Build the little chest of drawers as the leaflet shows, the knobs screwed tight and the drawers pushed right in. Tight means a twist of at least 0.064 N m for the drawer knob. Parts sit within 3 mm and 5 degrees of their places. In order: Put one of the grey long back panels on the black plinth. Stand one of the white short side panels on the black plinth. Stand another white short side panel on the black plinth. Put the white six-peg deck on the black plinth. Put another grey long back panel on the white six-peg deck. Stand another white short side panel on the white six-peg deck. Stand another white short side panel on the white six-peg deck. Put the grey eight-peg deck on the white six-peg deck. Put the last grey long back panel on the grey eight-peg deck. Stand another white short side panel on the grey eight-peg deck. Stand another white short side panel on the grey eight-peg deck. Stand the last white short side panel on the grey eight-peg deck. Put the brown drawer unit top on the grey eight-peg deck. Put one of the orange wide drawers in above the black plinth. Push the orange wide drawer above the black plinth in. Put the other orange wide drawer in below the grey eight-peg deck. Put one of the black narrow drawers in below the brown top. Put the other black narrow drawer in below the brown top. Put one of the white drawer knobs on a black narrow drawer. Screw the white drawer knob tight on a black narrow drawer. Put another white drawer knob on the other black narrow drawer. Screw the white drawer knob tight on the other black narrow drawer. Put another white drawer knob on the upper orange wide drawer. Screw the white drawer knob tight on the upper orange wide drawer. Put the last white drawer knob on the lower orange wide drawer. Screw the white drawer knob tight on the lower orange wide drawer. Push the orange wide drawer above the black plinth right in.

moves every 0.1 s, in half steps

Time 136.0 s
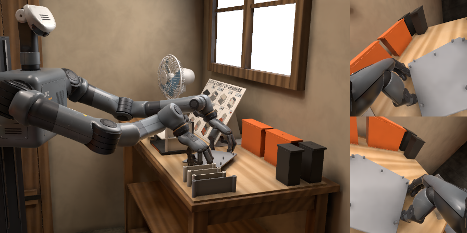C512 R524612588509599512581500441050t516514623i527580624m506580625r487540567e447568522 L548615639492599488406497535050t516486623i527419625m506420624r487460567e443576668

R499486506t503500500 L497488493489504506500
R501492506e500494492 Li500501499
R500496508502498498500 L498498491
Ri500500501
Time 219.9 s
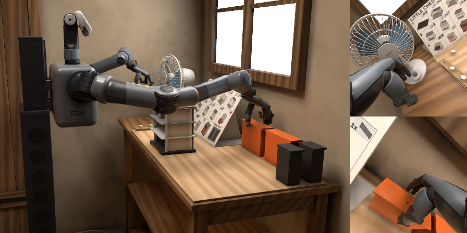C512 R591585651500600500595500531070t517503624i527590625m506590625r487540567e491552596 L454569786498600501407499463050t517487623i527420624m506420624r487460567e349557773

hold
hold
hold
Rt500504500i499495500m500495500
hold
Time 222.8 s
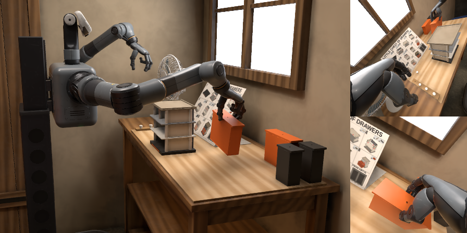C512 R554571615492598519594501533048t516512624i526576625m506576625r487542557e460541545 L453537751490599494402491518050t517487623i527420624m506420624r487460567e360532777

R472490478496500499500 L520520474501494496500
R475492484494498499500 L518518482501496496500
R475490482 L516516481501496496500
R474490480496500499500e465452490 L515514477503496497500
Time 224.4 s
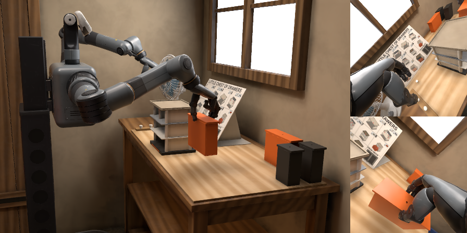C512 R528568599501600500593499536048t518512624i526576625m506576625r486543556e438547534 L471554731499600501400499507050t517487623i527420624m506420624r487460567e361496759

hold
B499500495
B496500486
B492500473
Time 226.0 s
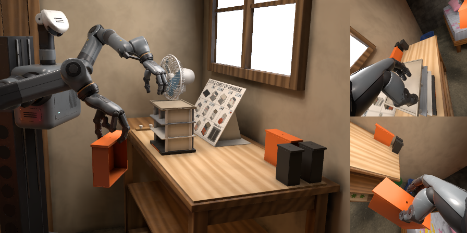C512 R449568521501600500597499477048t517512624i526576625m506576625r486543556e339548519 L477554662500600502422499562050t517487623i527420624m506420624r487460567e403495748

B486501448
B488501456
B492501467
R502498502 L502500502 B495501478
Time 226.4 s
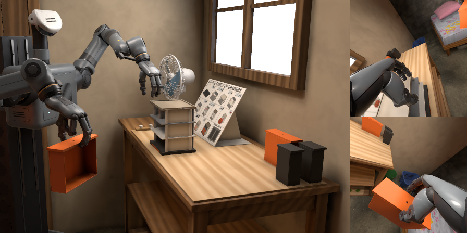C512 R426568512501600500594499465048t517512624i526576625m506576625r486543556e317548524 L473554647500600502431499572050t517487623i527420624m506420624r487460567e410495742

L503502503
R505498503 L503502505
hold
hold
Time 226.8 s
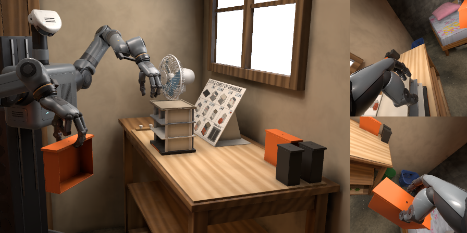C512 R425568511501600500593499463048t517512624i526576625m506576625r486543556e315547524 L473554646500600502432499573050t517487623i527420624m506420624r487460567e411496742

hold
R487502483497510497500 B500500500
R479506465493522496500
R472508451491528496500
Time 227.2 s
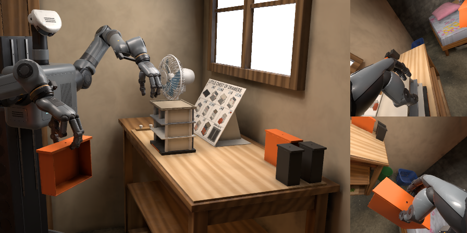C512 R422569507502600497590497456048t517512624i526576625m506576625r486543556e313550525 L473554646500600502432499573050t517487623i527420624m506420624r487460567e411496742

R467510444489532494500
R468512442489536494500
R469516444487536493500
R479524455483534492500
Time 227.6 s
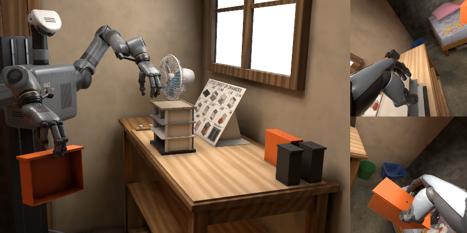C512 R416572494505599489575489435048t517512624i526576625m506576625r486543556e308555528 L473554646500600502432499573050t517487623i527420624m506420624r487460567e411496742

R490534463482532490500
R502540474478528489500e489500506
R510546484476526487500t503519498
R524548503475520484500
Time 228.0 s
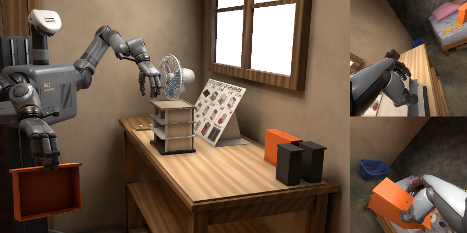C512 R415579488508596474560474424048t517512624i526576625m506576625r486543556e307556530 L473554646500600502432499573050t517487623i527420624m506420624r487460567e411496742

R536548522472514479500
R548544543470506477500
R554538561470500477500
R557530576473494476500
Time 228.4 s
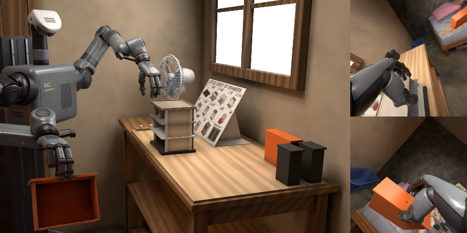C512 R425590495521585451547448429048t518512624i526576625m506576625r486543556e313559527 L473554646500600502432499573050t517487623i527420624m506420624r487460567e411496742

R555524588477488474500
R550518597481482475500t500519498
R546512600482480478500e533558509
R541508601484478478500e532552511
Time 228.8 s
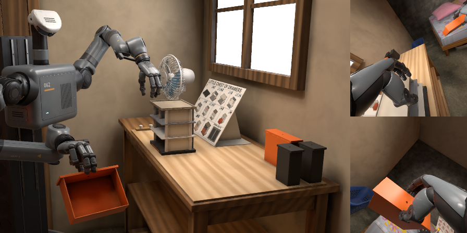C512 R437593515541571442542429444048t517512624i526576624m506576625r486543556e322572527 L473554646500600502432499573050t517487623i527420624m506420624r487460567e411496742

R539506601486478479500e530552515
R533508601486476481500e527550518
R527506602488476481500e524544520
R522506603490474479500e522540519
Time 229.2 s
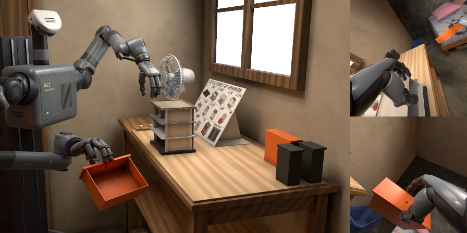C512 R445594535558558443540419457048t517512624i526576624m506576625r486543556e328583531 L473554646500600502432499573050t517487623i527420624m506420624r487460567e411496742

R518504604492474482500e520534519
R514504605492474482500e520532519
R512504605492472482500e523528517
R512506603492472482500e525528516
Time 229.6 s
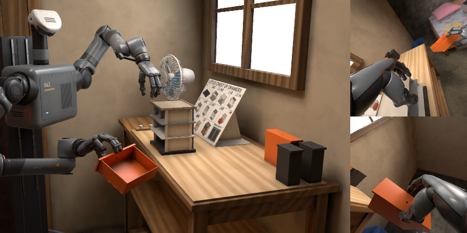C512 R450595561578543454533410472048t517512624i526576624m506576625r486543556e334590535 L473554646500600502432499573050t517487623i527420624m506420624r487460567e411496742

R510506603494472482500e527526518
R506508604494472482500e527522516
R500512602493470484500
R494516601493468484500
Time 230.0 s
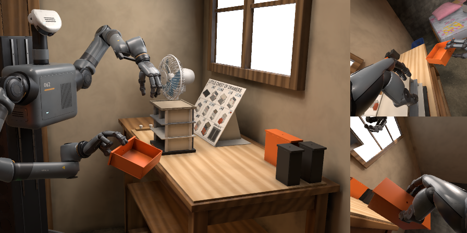C512 R451596585591530470526405483048t517512624i526576624m506576625r486543556e340596539 L473554646500600502432499573050t517487623i527420624m506420624r487460567e411496742

R488518600496468483500
R483520599495468485500
R481522598495466485500
R479524598495466485500
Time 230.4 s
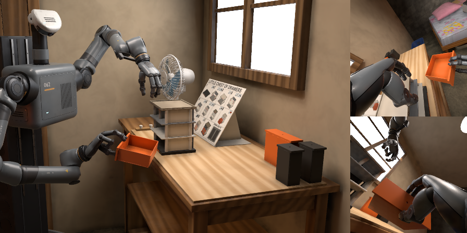C512 R449599605598518489518402491048t517512624i526576624m506576625r486543556e346599542 L473554646500600502432499573050t517487623i527420624m506420624r487460567e411496742

R477524595497466485500
R477524597497466485500
R479524596495466485500
R484522593495468487500
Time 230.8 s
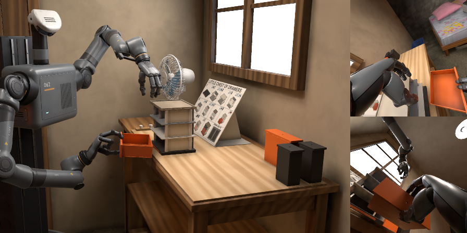C512 R443605630598505518506400498048t517512624i526576624m506576625r486543556e355602547 L473554646500600502432499573050t517487623i527420624m506420624r487460567e411496742

R490518582496472489500
R510512557497482493500t503519497
R528504531498492498500
R524500511
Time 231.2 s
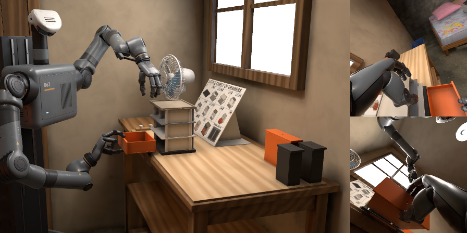C512 R443607644595500531500400501048t517512624i526576624m506576625r486543556e363604553 L473554646500600502432499573050t517487623i527420624m506420624r487460567e411496742

hold
hold
hold
R509498498499500496500
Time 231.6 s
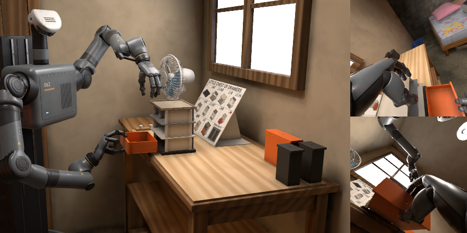C512 R445608644595500531500400501048t518512623i526576624m506576625r486543556e364604553 L473554646500600502432499573050t517487623i527420624m506420624r487460567e411496742

R518498500499500494500
R526498504499502494500
R527500508t500519498
R528498510500500500500
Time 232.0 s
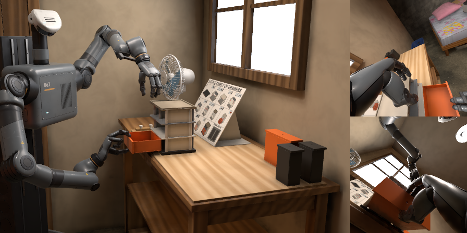C512 R450607645595497531496400502048t518512623i526576624m506576625r486543556e368605555 L473554646500600502432499573050t517487623i527420624m506420624r487460567e411496742

R528498510
R533500509
R536500512
R544500516
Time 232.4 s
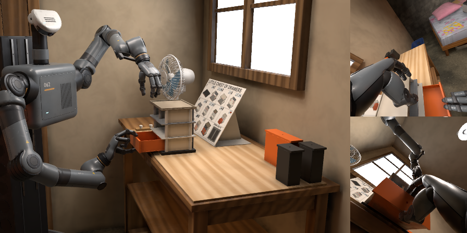C512 R456607647595498531497400501048t517511623i526576624m506576625r486543556e372605559 L473554646500600502432499573050t517487623i527420624m506420624r487460567e411496742

R550502517
R548502515
R538500512
R521500507
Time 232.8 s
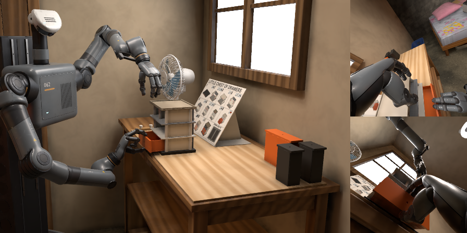C512 R467608651595497531497400501048t517512623i526576624m506576625r486543556e379604565 L473554646500600502432499573050t517487623i527420624m506420624r487460567e411496742

hold
hold
hold
Rt501510499i500496499m500496499
R500502500t499500500i500499500m500499500
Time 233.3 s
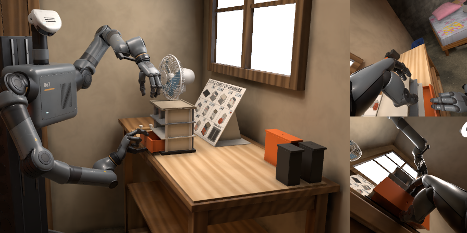C512 R468608651595498531497400501048t517512623i526576624m506576625r486543556e379604565 L473554646500600502432499573050t517487623i527420624m506420624r487460567e411496742

Rt500499500i500501500m500501500
Rt500499500i500502500m500502500
Rt500499500i500502500m500502500
Rt500497500i500503500m500503500
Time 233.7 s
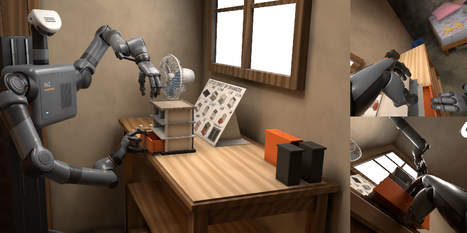C512 R468608651595498531497400501052t517510623i526578624m506578625r486543556e380604565 L473554646500600502432499573050t517487623i527420624m506420624r487460567e411496742

Rt500494500i501507500m500508500r500498504
Rt500493500r500497506
Rr500498507
Rt500493500r500499506
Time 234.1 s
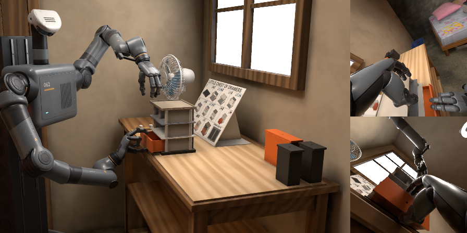C512 R468608651595497531497400501061t517508624i527585624m506586625r487540562e380604565 L473554646500600502432499573050t517487623i527420624m506420624r487460567e411496742

Rr500500504
Rt500493499r500500503
Rt500492499
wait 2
R500504500t500491500
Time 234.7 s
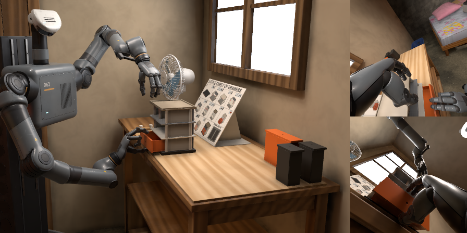C512 R468607651595497531497400501062t517508623i527585624m506586625r487540567e380604565 L473554646500600502432499573050t517487623i527420624m506420624r487460567e411496742

R494504499
R489504495
R483504494t500495499
R477502493t500499499
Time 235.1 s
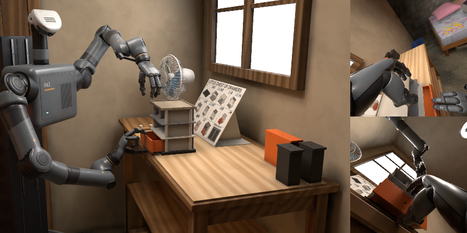C512 R466608650595498531497400501067t517502624i527585624m506586625r487540567e378604564 L473554646500600502432499573050t517487623i527420624m506420624r487460567e411496742

R481500494t500501500
Rt500505500
Rt500505500
Rt500504500
hold
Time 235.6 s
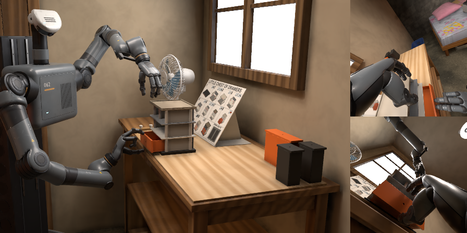C512 R464608650595498531497400501063t517507623i527585624m506586625r487540567e377605563 L473554646500600502432499573050t517487623i527420624m506420624r487460567e411496742

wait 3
R500500502
hold
R500500500
hold
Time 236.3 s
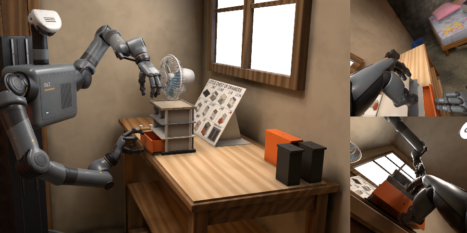C512 R464608650595498531497400501062t517507623i527585624m506586625r487540567e377605563 L473554646500600502432499573050t517487623i527420624m506420624r487460567e411496742

R500500500498500500500t500498500i500503500m500502499
R500500500485502495500t500496500i500505500m500504499
R498500500470502487500t500497500m500503500
R498498500451502479500
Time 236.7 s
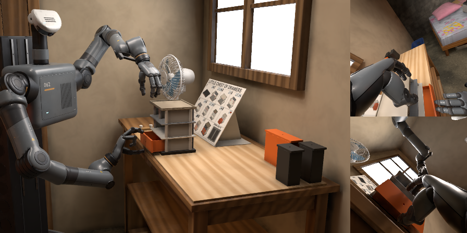C512 R463608650595496530491402517069t517504623i528590624m506590624r487540567e378603561 L473554646500600502432499573050t517487623i527420624m506420624r487460567e411496742

R498498500438504474500
R496498501432504473500
R496500501430504472500
R496498499430504472500
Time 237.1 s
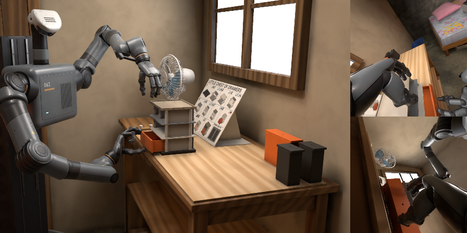C512 R463608650595492530474427563069t517504623i528590624m506590625r487540567e382594551 L473554646500600502432499573050t517487623i527420624m506420624r487460567e411496742

R496498499430504472500
R498500500432504473500
R498500500434504473500
R498500502443504479500
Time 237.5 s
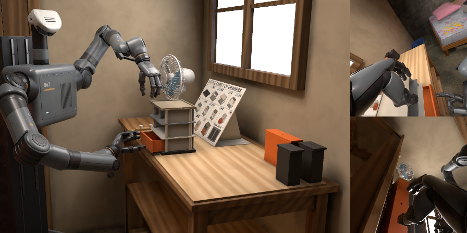C512 R462607650594488531467473590069t517504623i528590624m506590625r487540567e385585542 L473554646500600502432499573050t517487623i527420624m506420624r487460567e411496742

R500498502456502484500e500482484
R517498506475500491500
R538498512
R548500517
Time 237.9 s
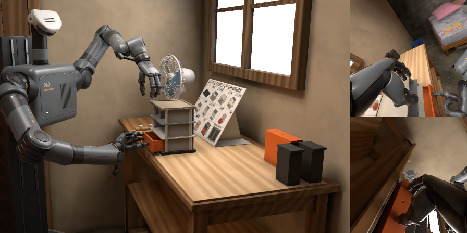C512 R467607652594487532466489594070t517504623i528590624m506590625r487540567e388582542 L473554646500600502432499573050t517487623i527420624m506420624r487460567e411496742

R546500516
R540500513
R533500509
R525500508
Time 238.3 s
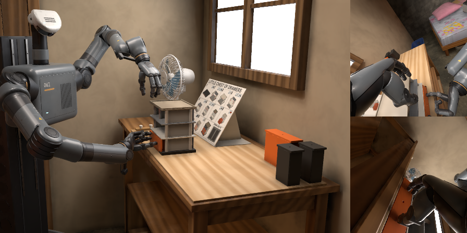C512 R475607654594487532466489593070t517504623i528590624m506590625r487540567e394580547 L473554646500600502432499573050t517487623i527420624m506420624r487460567e411496742

R521500507
R511500505
hold
R500498500
hold
R496500499
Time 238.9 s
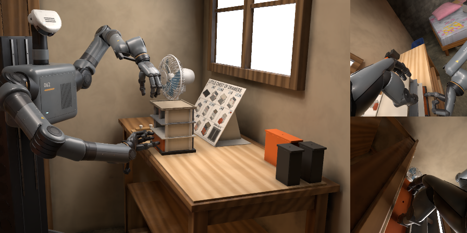C512 R477607655594488532466489593070t517504623i528590624m506590625r487540567e396580548 L473554646500600502432499573050t517487623i527420624m506420624r487460567e411496742

R475500491500502500500
R454498478
R446494455505510503500
R451488436511520506500
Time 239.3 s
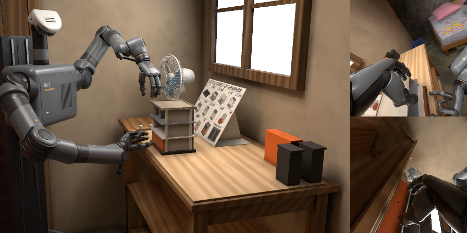C512 R470607650595488529470487594070t517504623i528590624m506590625r487540567e388582542 L473554646500600502432499573050t517487623i527420624m506420624r487460567e411496742

R454484420517526508500e392536460
R460482413519528508500e386532467
R465482415519530508500
R473480418519532508500
